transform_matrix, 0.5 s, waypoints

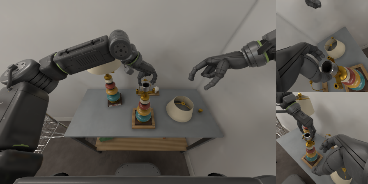R 366 -207 450, -31 48 -82, 93 32 -17, 48, tips 12 8 105, 20 69 105, 5 70 106, -8 33 55, -18 33 50. L 452 -41 365, 0 0 -100, -29 96 0, 44, tips 12 -11 105, 20 -68 105, 5 -68 105, -8 -34 56, -18 -33 50. Base. Head 0 48. Camera 132 -1 657, 67 0 -74, 0 -100 0
right matrix: -0.176 0.933 -0.314 0.366 0.816 0.317 0.483 -0.207 0.550 -0.171 -0.817 0.450; gripper: 0.048; thumb: 0.012 0.008 0.105; index: 0.020 0.069 0.105; middle: 0.005 0.070 0.106; ring: -0.008 0.033 0.055; little: -0.018 0.033 0.050
left matrix: -0.956 -0.294 0.001 0.452 -0.294 0.956 0.001 -0.041 -0.001 0.000 -1.000 0.365; gripper: 0.044; thumb: 0.012 -0.011 0.105; index: 0.020 -0.068 0.105; middle: 0.005 -0.068 0.105; ring: -0.008 -0.034 0.056; little: -0.018 -0.033 0.050
base: 0.000 0.000 0.000
head: 0.001 0.836

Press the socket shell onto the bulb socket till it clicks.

right matrix: -0.176 0.933 -0.314 0.366 0.816 0.317 0.483 -0.207 0.551 -0.171 -0.817 0.450; little: -0.018 0.033 0.049
left matrix: -0.956 -0.294 0.001 0.452 -0.294 0.956 0.001 -0.040 -0.001 0.000 -1.000 0.353; gripper: 0.046; thumb: 0.012 -0.010 0.105; index: 0.020 -0.069 0.105; little: -0.017 -0.033 0.050
